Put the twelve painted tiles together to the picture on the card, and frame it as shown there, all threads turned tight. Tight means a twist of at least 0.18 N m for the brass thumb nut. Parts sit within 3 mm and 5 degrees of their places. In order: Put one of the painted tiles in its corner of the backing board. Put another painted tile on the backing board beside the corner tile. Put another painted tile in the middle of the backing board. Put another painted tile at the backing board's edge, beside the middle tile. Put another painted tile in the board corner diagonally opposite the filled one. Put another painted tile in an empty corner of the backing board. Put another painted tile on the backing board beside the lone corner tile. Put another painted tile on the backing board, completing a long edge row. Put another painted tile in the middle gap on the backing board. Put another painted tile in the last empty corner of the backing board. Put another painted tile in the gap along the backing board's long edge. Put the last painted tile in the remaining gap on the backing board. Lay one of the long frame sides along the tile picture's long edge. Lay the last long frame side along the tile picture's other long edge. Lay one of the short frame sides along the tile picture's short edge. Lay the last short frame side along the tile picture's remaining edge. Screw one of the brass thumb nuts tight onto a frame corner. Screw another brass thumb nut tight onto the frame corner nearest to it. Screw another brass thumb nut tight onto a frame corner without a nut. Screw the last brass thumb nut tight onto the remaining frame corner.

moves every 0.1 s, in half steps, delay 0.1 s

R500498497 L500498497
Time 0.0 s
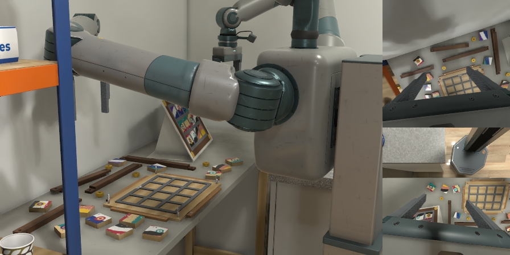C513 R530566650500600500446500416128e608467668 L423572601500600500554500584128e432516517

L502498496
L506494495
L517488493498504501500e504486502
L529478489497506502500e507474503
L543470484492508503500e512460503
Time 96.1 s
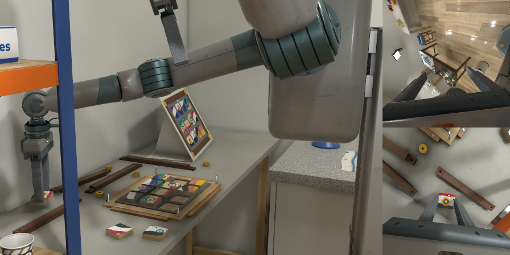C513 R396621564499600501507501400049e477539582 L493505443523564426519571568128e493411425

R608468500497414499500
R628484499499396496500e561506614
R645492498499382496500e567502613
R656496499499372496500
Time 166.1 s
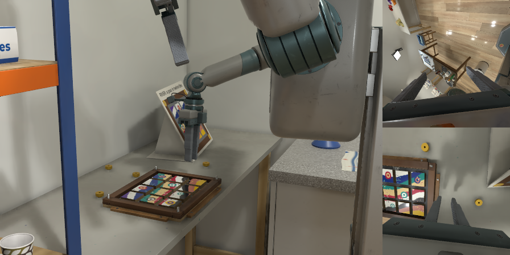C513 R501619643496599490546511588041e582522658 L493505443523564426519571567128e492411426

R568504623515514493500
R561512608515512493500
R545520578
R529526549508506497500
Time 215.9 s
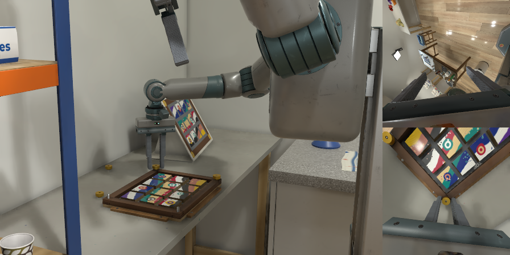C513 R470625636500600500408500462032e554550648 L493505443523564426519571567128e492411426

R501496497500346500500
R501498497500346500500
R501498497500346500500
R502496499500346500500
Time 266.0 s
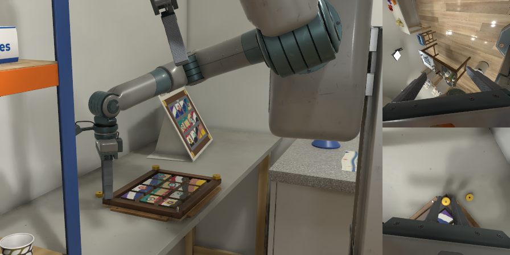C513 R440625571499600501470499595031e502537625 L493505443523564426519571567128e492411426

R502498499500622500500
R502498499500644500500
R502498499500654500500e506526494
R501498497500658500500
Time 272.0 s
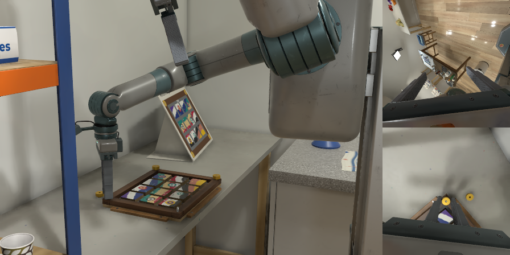C513 R440625570500600500478500598031e502537625 L493505443523564426519571567128e492411426

R502498499500644500500
R502498499500650500500
R501498497502654499500
R501498497502658499500
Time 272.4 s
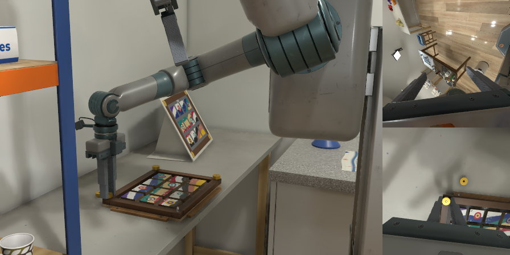C513 R440625571500600500543500590025e504540625 L493505443523564426519571567128e492410426

R501498497500660500500
R501498497500662500500e508530491
R501498497500662500500
R501498497500662500500
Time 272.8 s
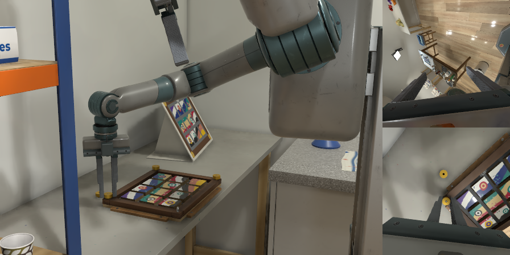C513 R440625571500600500599500514025e506545624 L493505443523564426519571567128e492410426

R499498498500662500500
R499498498500660500500
R499498498500636500500
R499498498500604500500
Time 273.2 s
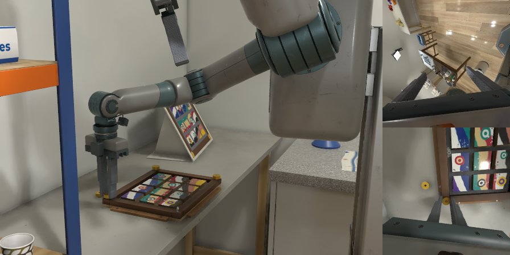C513 R441625571501600500574500433025e507551622 L493505443523564426519571567128e492411426

R499498498500576500500
R499498498500562500500e500510494
R499498498501556502500
R499498498501556502500
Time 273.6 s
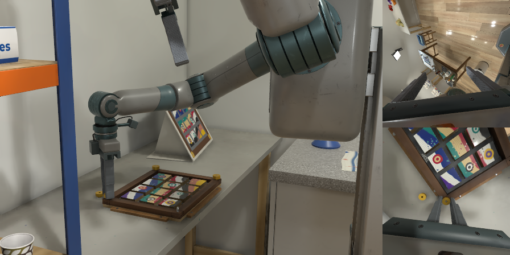C513 R441625571501600500541499409025e509555621 L493505443523564426519571567128e492411426

R499496498501580502500
R497496499501612502500
R497496499501640502500
R499496498500654500500
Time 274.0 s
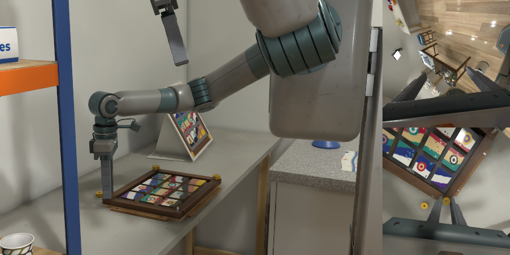C513 R440625570500600500492500400025e510557620 L493505443523564426519571567128e492411426

R501498497498658501500e513542475
R501498497498660501500
R501498497501662502500
R501496497501662502500
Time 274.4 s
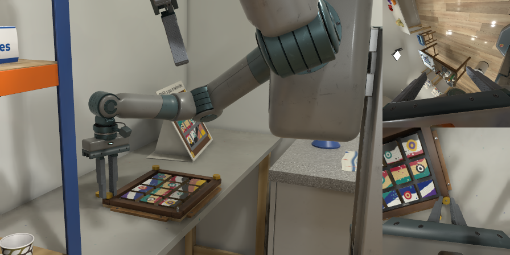C513 R440625571500600500426500433023e512564616 L493505443523564426519571568128e492411426

R501496497501650502500e511544465
R499496498500632500500
R501498497500468500500
hold
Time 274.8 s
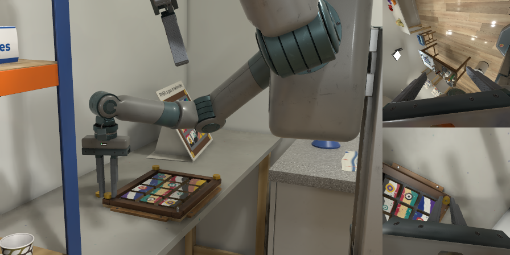C513 R440625571500600500400500509023e514571611 L493505443523564426519571567128e492411426

hold
hold
hold
R502498499500510500500
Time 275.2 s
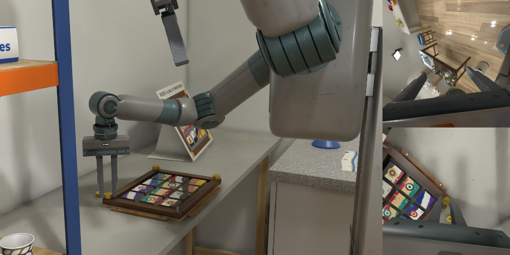C513 R440625570500600500402500480023e513569612 L493505443523564426519571567128e492411426

R502498499500534500500
R502498499500560500500
R502498499501574502500
R502498499501578502500
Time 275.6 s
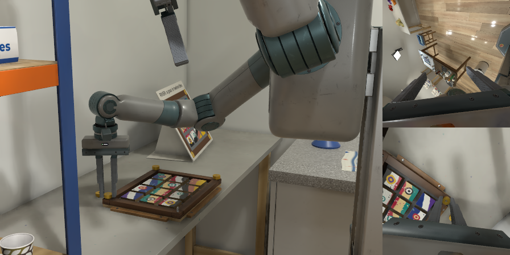C513 R440625570500600500400500493023e513570612 L493505443523564426519571567128e492411426

R502498499501570502500
R502498499500550500500
hold
hold
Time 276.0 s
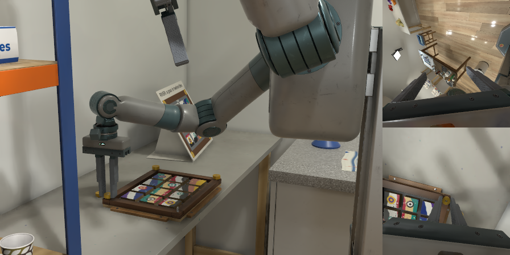C513 R440625571500600500405500530025e515574608 L493505443523564426519571567128e492411426

hold
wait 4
R500500500
hold
hold
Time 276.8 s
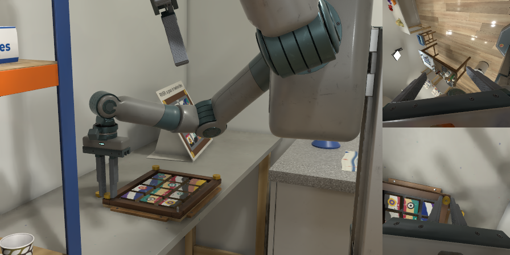C513 R441625571500600500406500535025e515575608 L493505443523564426519571567128e492411426

hold
hold
R500500500500468500510
R500500500500432500507
R502498499500392500500e488462534
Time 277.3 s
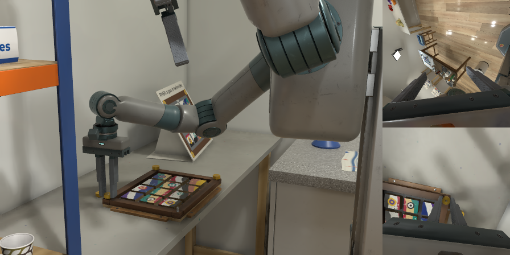C513 R440625571500600500405500532033e515574608 L493505443523564426519571567128e492411426

R504498499500368500500
R504496499500366500500
R504498499500378500468
R503498501500416500500
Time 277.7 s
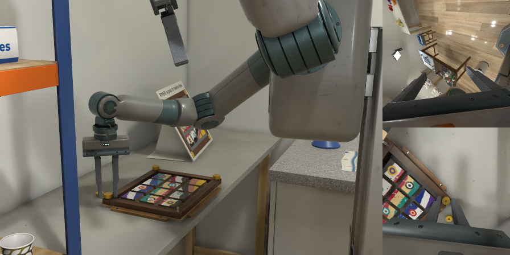C513 R440625571500600501402500478032e513568613 L493505443523564426519571567128e492411426

hold
R502498499499480498500
hold
hold
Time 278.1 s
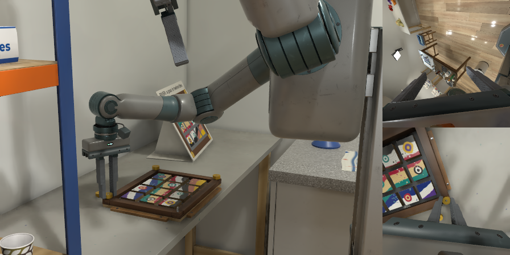C513 R440625571500600501422500438023e512565615 L493505443523564426519571567128e492411426

R502498499500498500500
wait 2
R502498499500506500500
R502498499500516500500
R502498499500526500500
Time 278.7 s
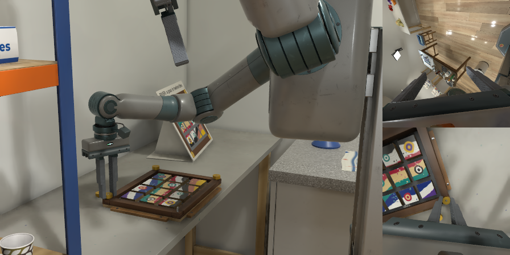C513 R440625571500600500422500438023e512565615 L493505443523564426519571567128e492411426

R502498499500532500500
R502498499500530500500
R504498499500524500500
R504498499500520500500
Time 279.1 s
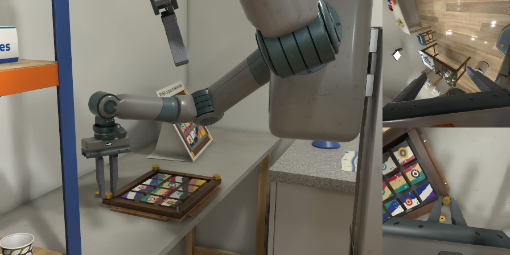C513 R440625571500600500414500449024e512566615 L493505443523564426519571567128e492411426

R502498499500516500500
R502498499500516500500
R502498499500516500500e497498499
R502498499501514502500
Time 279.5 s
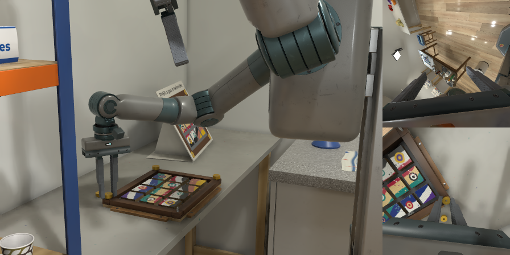C513 R440625571500600500410500457025e513567614 L493505443523564426519571568128e492411426

R502498499501514502500
R502498499500514500500
R502498499500514500500
R502498499500514500500
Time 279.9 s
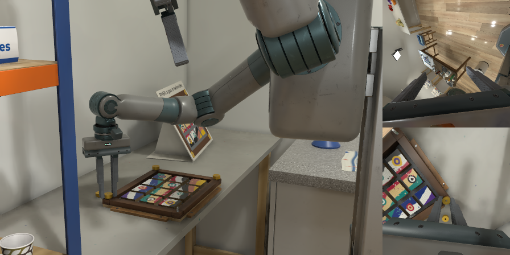C513 R440625571500600500407500463025e513567614 L493505443523564426519571567128e492411426

R502498499500516500500
R502498499500522500500
R501498497500528500500
R501498497500530500500
